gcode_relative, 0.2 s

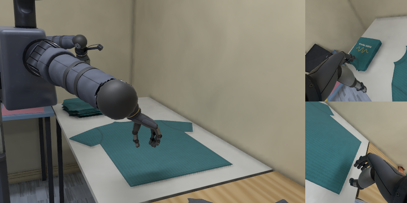R 392 -283 158, 0 0 -100, 99 -14 0, 41, tips 15 19 124, 21 75 125, 4 76 125, -12 76 122, -28 78 109. L 427 404 295, 0 0 -100, -48 -88 0, 96, tips 15 8 124, 21 -103 125, 4 -104 125, -12 -103 122, -28 -102 103. Base. Camera -158 -1119 603, 55 79 -27, 83 -56 5

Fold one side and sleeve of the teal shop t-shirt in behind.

T1 G91 G1 X-2.9 Y-0.8 Z-5.6 A0.0 B0.0 C0.0 S41.3
T1 M100 (thumb) 0.0 -4.8 1.0
T1 M100 (index) 0.0 1.7 1.0
T1 M100 (middle) 0.0 -1.5 0.0
T2 G91 G1 X-1.7 Y-2.3 Z-17.3 A0.1 B0.1 C-2.9 S87.3
T2 M100 (thumb) 0.1 1.0 -1.1
T2 M100 (index) -0.1 2.9 0.0
T2 M100 (middle) 0.0 0.6 0.0
T2 M100 (ring) 0.0 3.3 0.0
T2 M100 (little) -0.1 1.2 0.2
